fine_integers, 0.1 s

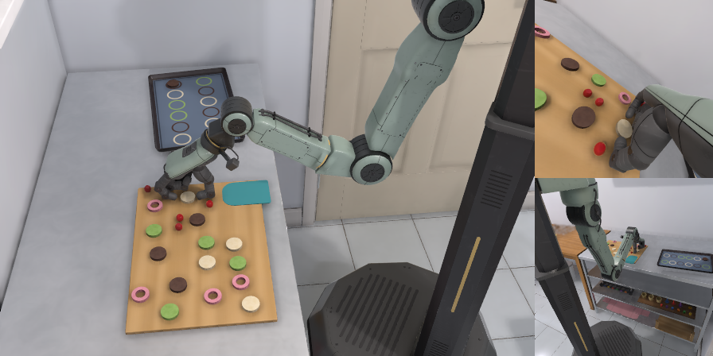R 538 303 808, 2 1 -100, 85 52 2, 27, tips 22 24 128, 22 89 130, 8 53 90, -14 49 80. Base. Camera -112 1126 1796, 35 -66 -67, -89 -46 0
53767,30347,80755,15341,27288,319,2726,2193,2427,12844,2222,8852,12993,807,5276,8967,-1358,4875,7969,0,0,0

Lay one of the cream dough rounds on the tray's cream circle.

53783,30358,80661,15339,27283,322,2019,2192,2901,12846,2222,8359,12994,809,5276,8978,-1356,4875,7979,0,0,-4
